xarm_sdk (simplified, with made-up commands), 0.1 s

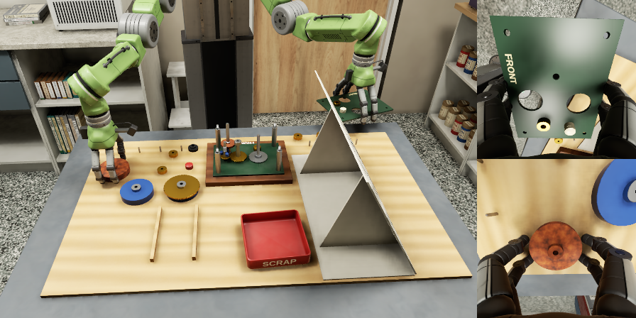R 533 -354 26, 0 0 -100, 100 -9 0, 82, tips 19 -50 147, 18 47 147, -18 45 147, -18 -47 147. L 394 382 66, 0 0 -100, 97 25 0, 126, tips 18 74 145, 18 -76 144, -18 -76 144, -18 73 145. Base. Camera 1405 -113 698, -78 10 -61, 14 99 -2
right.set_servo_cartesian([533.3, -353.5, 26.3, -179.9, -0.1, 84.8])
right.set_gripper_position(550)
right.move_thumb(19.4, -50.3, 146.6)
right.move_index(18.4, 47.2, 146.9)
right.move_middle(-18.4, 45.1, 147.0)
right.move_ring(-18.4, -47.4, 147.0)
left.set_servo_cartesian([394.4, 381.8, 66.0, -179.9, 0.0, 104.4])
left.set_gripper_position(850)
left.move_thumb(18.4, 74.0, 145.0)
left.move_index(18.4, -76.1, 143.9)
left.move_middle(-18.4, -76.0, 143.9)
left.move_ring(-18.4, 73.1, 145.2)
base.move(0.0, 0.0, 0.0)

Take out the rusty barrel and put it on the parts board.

right.set_servo_cartesian([532.8, -353.6, 26.1, -179.9, -0.1, 84.8])
right.set_gripper_position(670)
right.move_thumb(18.4, -57.8, 146.5)
right.move_index(18.4, 57.5, 146.3)
right.move_middle(-18.4, 58.5, 146.3)
right.move_ring(-18.4, -57.7, 146.3)
left.set_servo_cartesian([394.3, 381.7, 68.5, -180.0, 0.0, 104.4])
left.set_gripper_position(802)
left.move_thumb(18.4, 20.1, 148.0)
left.move_index(19.4, -10.1, 145.9)
left.move_middle(-17.4, -7.0, 144.9)
left.move_ring(-17.4, 16.1, 148.2)
base.move(-0.1, 0.1, 0.0)
